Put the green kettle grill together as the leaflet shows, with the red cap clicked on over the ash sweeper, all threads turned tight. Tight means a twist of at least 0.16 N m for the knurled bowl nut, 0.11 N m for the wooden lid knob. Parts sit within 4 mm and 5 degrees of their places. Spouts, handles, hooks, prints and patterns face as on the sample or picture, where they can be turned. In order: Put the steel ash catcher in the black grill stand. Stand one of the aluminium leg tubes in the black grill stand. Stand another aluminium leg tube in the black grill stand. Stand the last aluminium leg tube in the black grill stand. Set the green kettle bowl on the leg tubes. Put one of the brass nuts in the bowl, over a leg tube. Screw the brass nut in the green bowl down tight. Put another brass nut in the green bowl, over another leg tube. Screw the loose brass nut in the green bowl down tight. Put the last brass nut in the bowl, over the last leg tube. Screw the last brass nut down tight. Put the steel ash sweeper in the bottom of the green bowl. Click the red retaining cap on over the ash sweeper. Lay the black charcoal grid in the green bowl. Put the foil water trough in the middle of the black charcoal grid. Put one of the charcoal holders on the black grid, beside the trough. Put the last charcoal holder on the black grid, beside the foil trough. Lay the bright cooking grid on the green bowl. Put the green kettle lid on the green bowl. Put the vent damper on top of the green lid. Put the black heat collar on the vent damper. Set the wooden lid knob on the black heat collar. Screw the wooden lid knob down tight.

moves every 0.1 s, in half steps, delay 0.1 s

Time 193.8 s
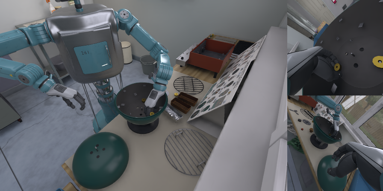C542 R416619369510599498598490481033t515523624i523571625m507571625e319559390 L505643376506600497542500591028t514474624i524431625m506431625e520606468

L494496501493386506500
L494500499493384506500m500501500
L496506499493384504500t501499500i500499500m500499500
L499510496493384504500t501495501i500503501m500504501
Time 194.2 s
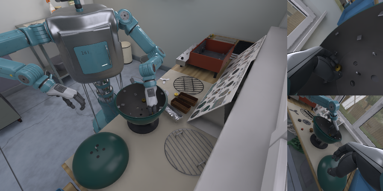C542 R416619369510599498598490481033t515523624i523571625m507571625e319559390 L503643376504600497472504596028t514474624i524431625m506431625e516612470

L501512496495384503500t501496501
L503510495497408503500t500496500i500499500m500501500
L503504497498446500500t501496498i500501499m500500499
L504502499t501491497i499503499m500502498
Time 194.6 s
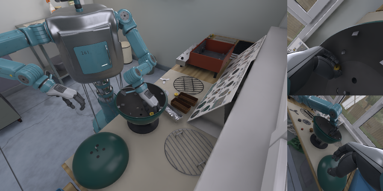C542 R416619368510599498598490481033t515523624i523571625m507571625e319559390 L503644375504600496416506555022t515470625i524432625m506434625e500618460

L504500499502504500500t501487496i499507499m500505498
L502500500504540499500t501484495i499507498m500506498
L500502502505582497500
L501502504505610497500t501482494i499508498m500507498
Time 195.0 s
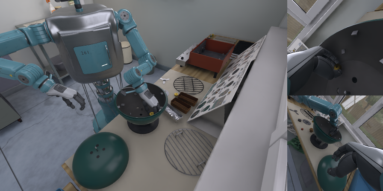C542 R416619369510599498598490481033t515523624i523571625m507571625e319559390 L504645376505600496431506572018t516467624i523434625m506435625e504618464

L502502502507618496500t500484495i499509498m500508497
L502500502507618496500
L502500502507616496500
L502502502508614498500
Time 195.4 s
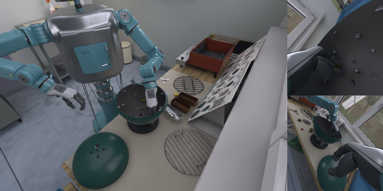C542 R416619369510599498598490481033t515523624i523571625m507571625e319559390 L504645376506600497496504600017t516467624i524435625m506434625e515613471

L502502500506614499500t499486495i499508498
L502502500506614499500
L500502498505616497500t499487496i499507499m500507498
L498500498505600497500t500493498i499503499m500504499
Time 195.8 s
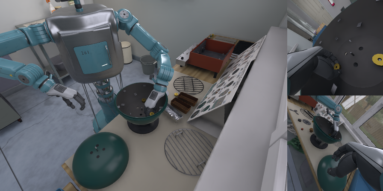C542 R416619369510599498598490481033t515523624i523571625m507571625e319559390 L505645375506600496577498564017t516467624i524435625m506435624e518601460

L496500499502562500500t501499500i500499500m500501500
L498500498502524500500t501500500i500498500m500499500
L498498498500500498500t501500499i500497500m500497500
L500498500498470498500t500500499i500497500m500497500
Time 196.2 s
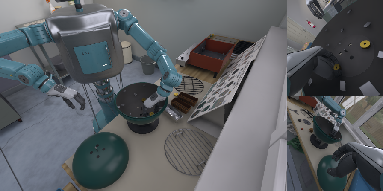C542 R416619369510599498598490481033t515523624i523571625m507571625e319559390 L504645375505600496591497541022t516471624i523434625m506434625e515597453

L502494502496428501500t500501499i500497500m500497500
L503490503495398505500t500501500
L499488504493388506500t500504500e513552573
L497492503493386506500e491552551
